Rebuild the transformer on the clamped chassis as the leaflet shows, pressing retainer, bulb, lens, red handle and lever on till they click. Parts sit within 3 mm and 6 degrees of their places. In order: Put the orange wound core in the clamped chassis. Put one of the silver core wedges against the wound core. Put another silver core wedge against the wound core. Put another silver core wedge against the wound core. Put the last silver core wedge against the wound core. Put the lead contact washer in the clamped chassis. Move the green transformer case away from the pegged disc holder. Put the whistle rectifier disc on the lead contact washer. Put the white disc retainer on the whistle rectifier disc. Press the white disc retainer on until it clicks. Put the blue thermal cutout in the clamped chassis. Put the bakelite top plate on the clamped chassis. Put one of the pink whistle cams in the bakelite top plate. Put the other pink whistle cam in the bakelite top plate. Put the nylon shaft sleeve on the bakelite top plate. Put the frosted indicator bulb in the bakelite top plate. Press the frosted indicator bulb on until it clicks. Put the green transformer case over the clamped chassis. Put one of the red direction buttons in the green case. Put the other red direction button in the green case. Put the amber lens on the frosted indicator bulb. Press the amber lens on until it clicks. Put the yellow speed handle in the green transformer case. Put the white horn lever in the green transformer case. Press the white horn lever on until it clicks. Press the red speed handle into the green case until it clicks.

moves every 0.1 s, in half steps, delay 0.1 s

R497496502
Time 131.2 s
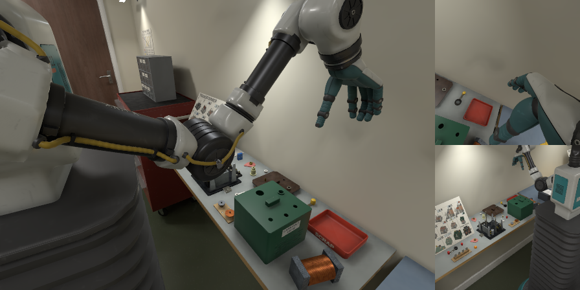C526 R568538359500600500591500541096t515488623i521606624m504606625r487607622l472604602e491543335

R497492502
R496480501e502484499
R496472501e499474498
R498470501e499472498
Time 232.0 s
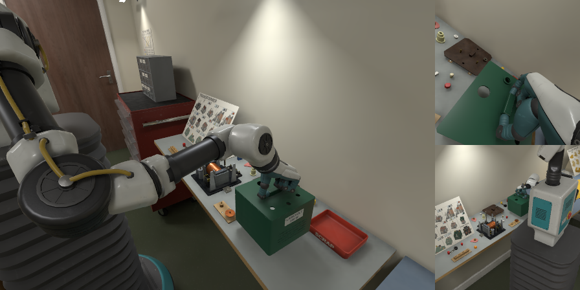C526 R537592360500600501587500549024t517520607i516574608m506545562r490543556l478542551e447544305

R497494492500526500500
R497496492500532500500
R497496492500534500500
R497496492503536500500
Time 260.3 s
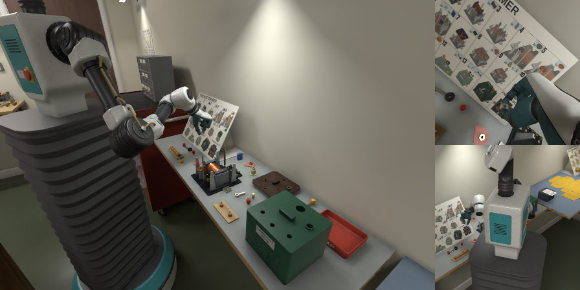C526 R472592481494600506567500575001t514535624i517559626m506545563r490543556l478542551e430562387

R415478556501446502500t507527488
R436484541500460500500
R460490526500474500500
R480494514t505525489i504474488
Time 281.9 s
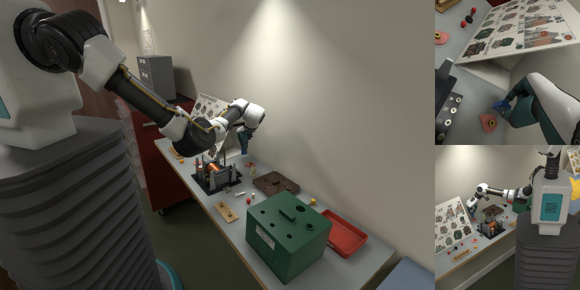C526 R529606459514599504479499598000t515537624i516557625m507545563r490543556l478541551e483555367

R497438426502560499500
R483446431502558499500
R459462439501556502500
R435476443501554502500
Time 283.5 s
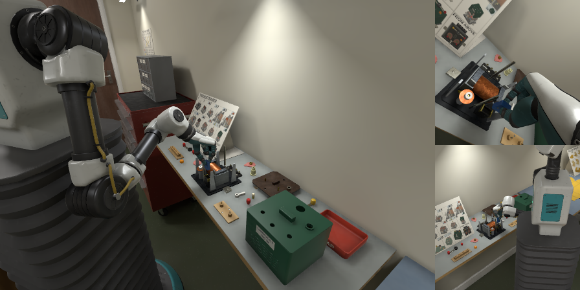C526 R486602418511599490586495551000t515537624i516557625m507545563r490543556l478541551e429573339

R498520501
hold
hold
hold
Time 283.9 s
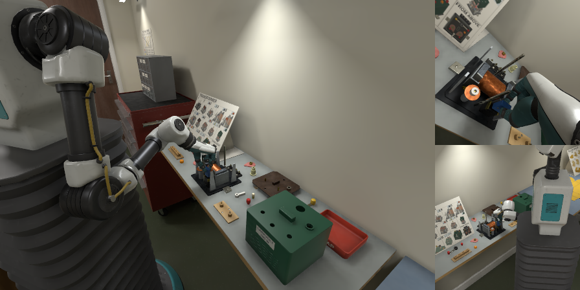C526 R486608418511599490586495551000t515537624i516557625m507545563r490543556l478541551e427573338

hold
R500502503500502500500
R498506504498504501500
R498510504498504501500
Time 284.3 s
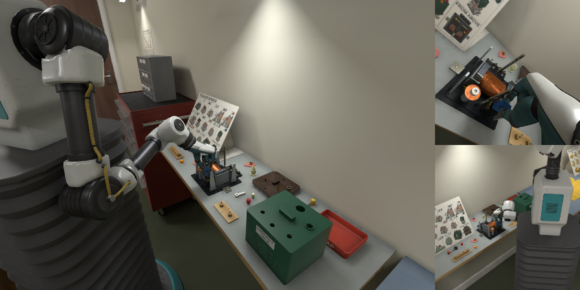C526 R486609418511599490586496550000t515537624i516557625m507545563r490543556l478541551e427573339

R498510504
R500510503
R498512501
R498498501
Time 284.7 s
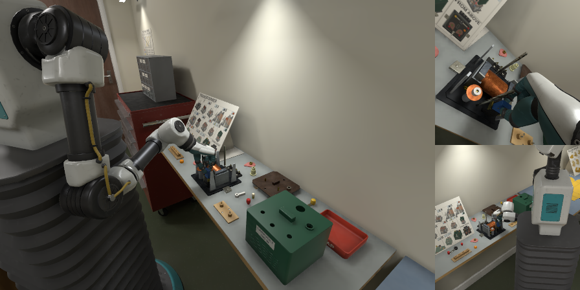C526 R486610419511599490587495550000t514537624i516558625m507545563r490543556l478541551e427573340

R498496501
hold
hold
hold
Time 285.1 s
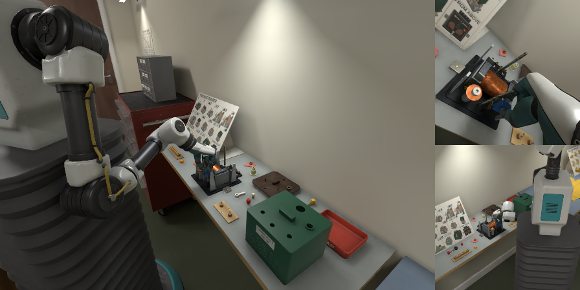C526 R486610419511599489587496550000t514537624i516558625m507545563r490543556l478541551e427573340

hold
hold
R500498503
R501500504t505523490
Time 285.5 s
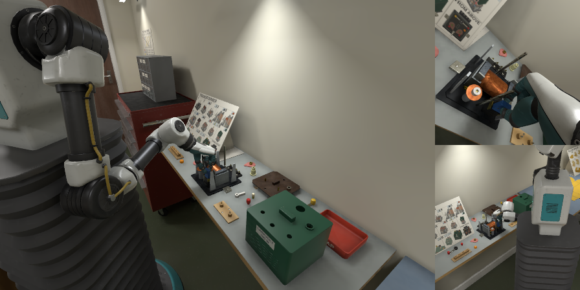C526 R486610419511599489587496550000t514537624i516558625m507545563r490543556l478541551e427573340

R499500506
R496500505
R494500502
R496500501
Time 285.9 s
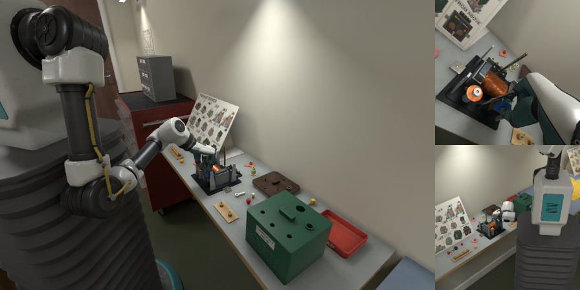C526 R486610419511599489587496550000t514537623i516558625m507545563r490543556l478541551e426573340

R497500500
R499500498
hold
R500498500
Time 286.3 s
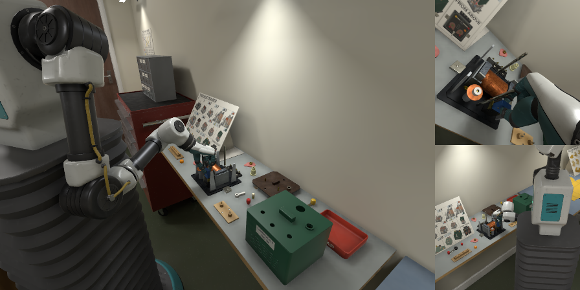C526 R486610419511599489587496550000t515537624i516558625m507545563r490543556l478541551e426573339

R501498502
R501500502
R500500503
hold
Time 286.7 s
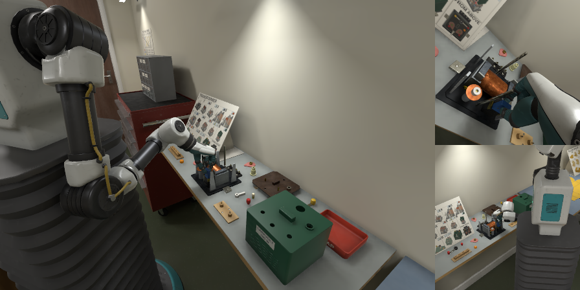C526 R486610419511599489587496550000t515537624i516558625m507545563r490543556l478541551e427573339

hold
R498498504
R498496504500502497500
R497494502
R497496502503504493500
R495500503501504492500
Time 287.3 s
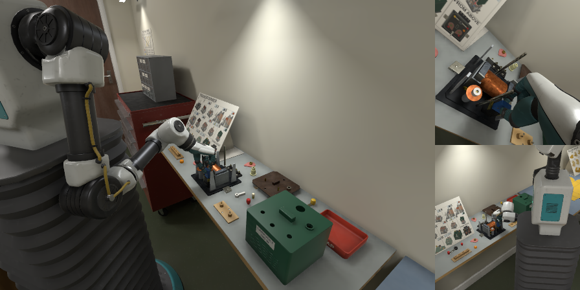C526 R486609419512599490587495549000t515537624i516558625m507545563r490543556l478541551e425573340

R495506503
R497508502500502497500
R498512501
R498498501
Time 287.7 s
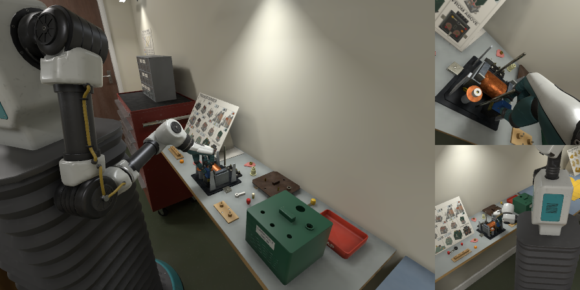C526 R486610419516598490588491547000t514537623i516558625m507545563r490543556l478541551e422573341

hold
R500498503t505522491
hold
hold
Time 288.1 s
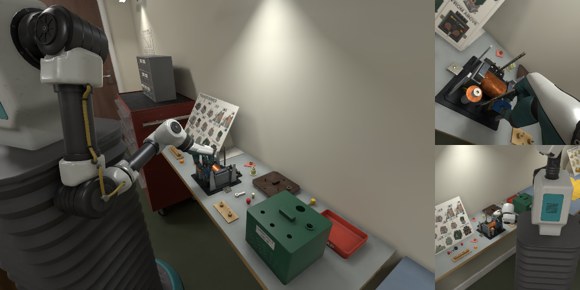C526 R486610419515598490588491547000t515537623i516558625m507545563r490543556l478541551e422573341

hold
hold
R501498504
R501500504
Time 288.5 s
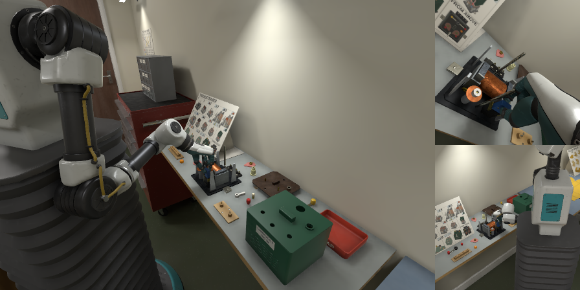C526 R486610419515598490588491547000t515537624i516558625m507545563r490543556l478541551e422573341

hold
R497498502
hold
R496498501
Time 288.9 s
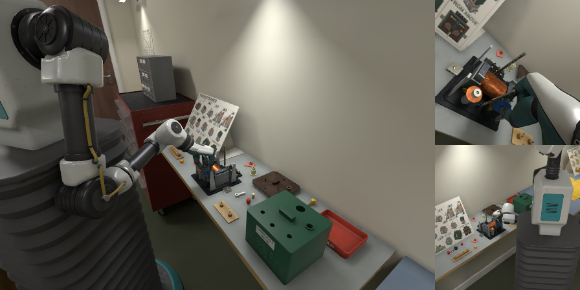C526 R486610419515598490588491547000t515537624i516558625m507545563r490543556l478541551e422573341

hold
R497500500
R499500498
R502502499
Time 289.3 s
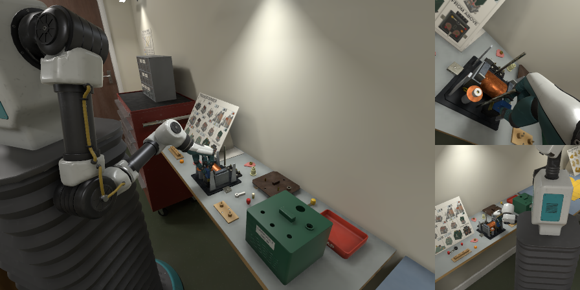C526 R485610419515598490588491547000t515537624i516558625m507545563r490543556l478541551e422573340

hold
R500500503
hold
R498500504
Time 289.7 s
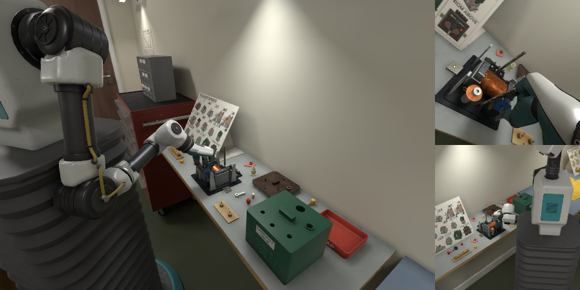C526 R486611419515598490588491547000t515537624i516558625m507545563r490543556l478541551e423573340

hold
hold
hold
R498500501
R498504501
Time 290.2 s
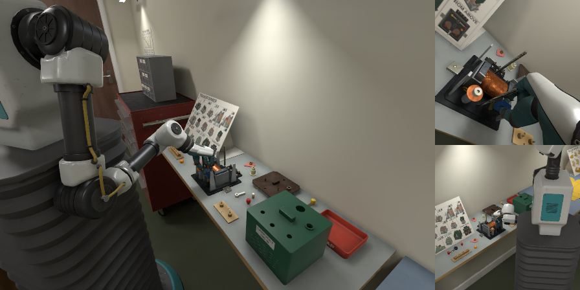C526 R486611419515598490588491547000t515537624i516558625m507545563r490543556l478541551e423573340

R498508501
R500510503
R500508503
R498504504502500499500
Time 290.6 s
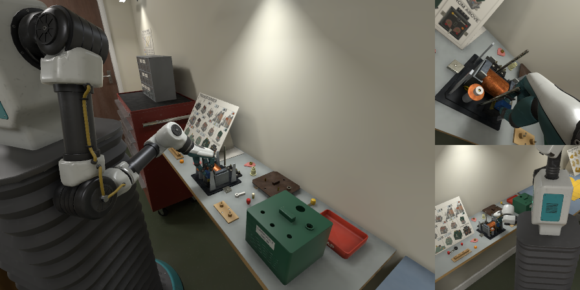C526 R486613419515598490588491547000t515537624i516558625m507545563r490543556l478541551e423573340

R498498501500500500500
hold
R500498503
hold
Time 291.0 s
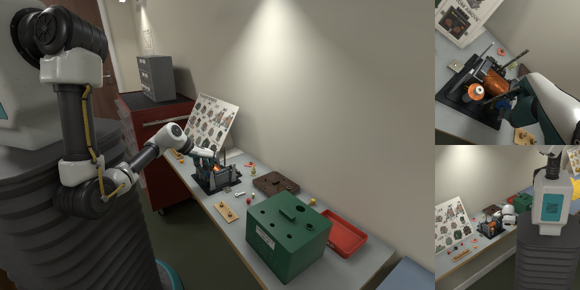C526 R486613419515598490588491547000t515537624i516558625m507545563r490543556l478541551e423573340

hold
hold
R497496502t503515495i503484494
R498494504t501503499i501496499
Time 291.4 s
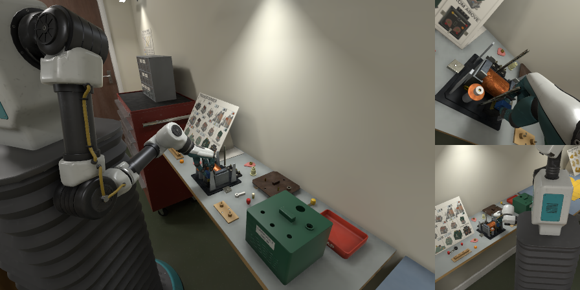C526 R486613419515598490588491547000t515537624i516558625m507545563r490543556l478541551e423573340

Rt500499500i500502500
R500494503t500497500i499503500
R498488501t500497500i499503500
R501480502
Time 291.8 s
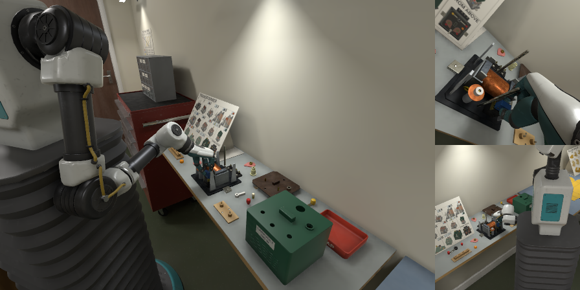C526 R486612419515598490588491547004t515534624i516561625m507545563r490543556l478541551e423573340

R508460501t500498500m500499503r500499502l500499501
R518440502t500498500i500501500m500498504r500499504l500499503
R536424502m499499507r500497505l501498506
R554428501498498501500t500494501i500506500r500499506
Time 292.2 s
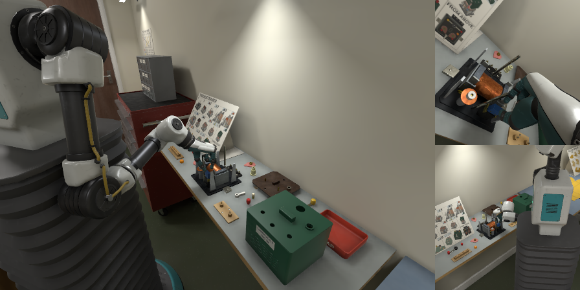C526 R488605419515598490588491547006t515532624i515562626m507544565r490542558l478540552e426573340

R579454500497498502500t500488501i499511500m500500503
R595490499495498503500m500500502r500501503l500500503
R605520499495498503500i500506500m500500502r500500502l500500502
R609532498498498504500m500500502r500500502l500500502
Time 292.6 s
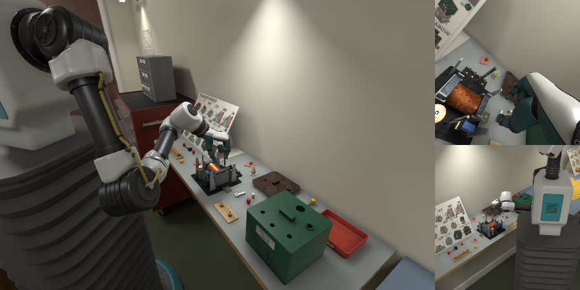C526 R505597418514598489587493548023t515521625i515573626m506543571r490541564l479539558e462562334

R612538499500498503500m500500502
R615538499498498501500m500500502
R615540499497496502500
R615538499
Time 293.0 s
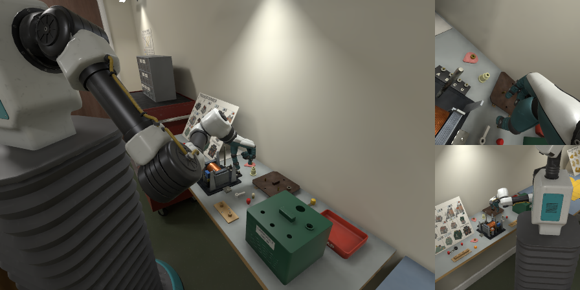C526 R525604418511599487587496549025t515519625i515574626m506543573r490541566l478539559e475552334

R610538500498498501500
R600536500498498501500
R576528500
R549518500500498500500
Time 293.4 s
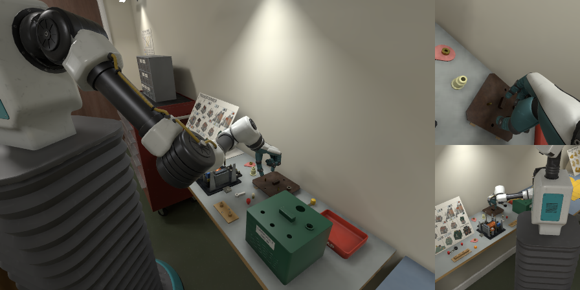C526 R551613417509599485586500551025t515519625i515575626m506543574r490541566l478539560e482552345

R521508502
hold
hold
hold
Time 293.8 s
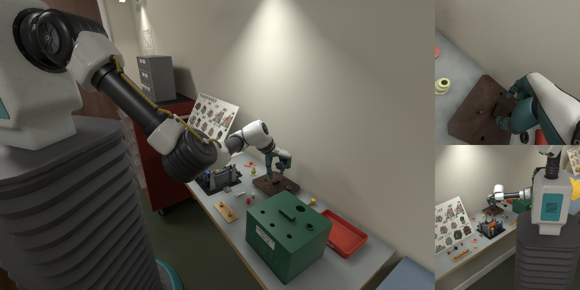C526 R555615417509599485586500551025t515519625i515575626m506543574r490541566l478539560e482553348

hold
R499506498
R499514496
R498524497500498500500
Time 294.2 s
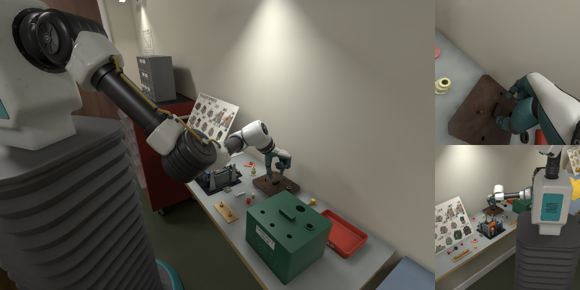C526 R555615417509599486586500551025t515519625i515575626m506543574r490541566l478539560e481553348

R498528497t501507500i500494500
R499526498
R499518498t500507500i500494500
Rt500501500i500494500
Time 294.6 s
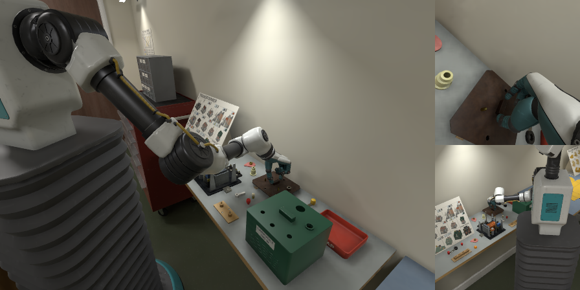C526 R555622416509599486585500552017t515524625i515570626m506543574r490541566l478539560e479556350

Rt501509498i501491498
Rt502524492i503477492m500500497r500500498l500500498
Rt504537484i506465484r500500497l501500497
Rt505540482i507462482m500500497r500500497
